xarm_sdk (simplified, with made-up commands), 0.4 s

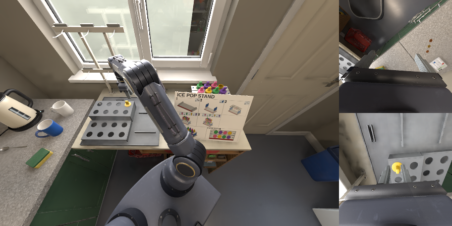R 602 -251 163, 0 0 -100, -71 71 0, 28. L 344 464 321, 0 0 -100, 0 100 0, 110. Base. Head -45 53. Camera 26 -52 689, 43 -43 -79, -70 -71 0
right.set_servo_cartesian([601.8, -251.0, 162.7, 179.9, -0.2, -135.1])
right.set_gripper_position(216)
left.set_servo_cartesian([343.5, 464.5, 321.1, -180.0, -0.1, 180.0])
left.set_gripper_position(850)
base.move(0.0, 0.0, 0.0)
head.move(-44.7, 52.6)

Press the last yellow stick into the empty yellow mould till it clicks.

right.set_servo_cartesian([623.4, -220.0, 160.2, 179.9, 0.1, -135.1])
left.set_servo_cartesian([343.7, 464.8, 320.9, -180.0, -0.1, 180.0])
base.move(-0.2, -0.2, 0.0)
head.move(-44.6, 52.6)
